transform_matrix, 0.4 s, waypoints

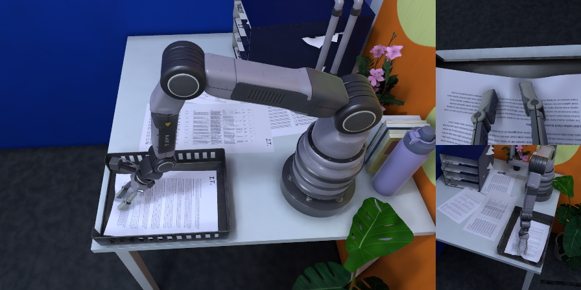R 548 31 28, 65 17 -74, 25 -97 0, 26. Camera 305 467 857, -3 -59 -81, -100 5 0
matrix: 0.719 0.250 0.648 0.548 0.184 -0.968 0.169 0.031 0.670 -0.003 -0.742 0.028; gripper: 0.026

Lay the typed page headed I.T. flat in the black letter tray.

matrix: 0.723 0.243 0.646 0.548 0.179 -0.970 0.164 0.032 0.667 -0.003 -0.745 0.019
